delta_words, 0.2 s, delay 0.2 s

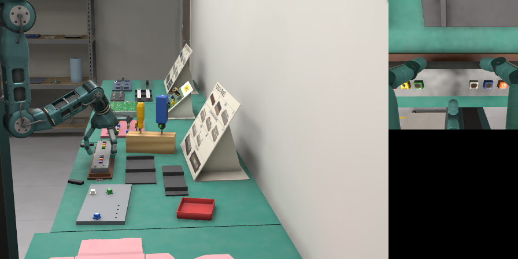R -320 591 1877, 0 100 -1, -41 -1 -91, 92, tips 0 -54 153, 47 27 152, -47 27 152. Base. Camera 638, 0 26 97, 100 -1 0

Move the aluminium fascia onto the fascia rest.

R right 1 down 5 tipaway 0 close 3t500504500i497498500m504497500 B500500500
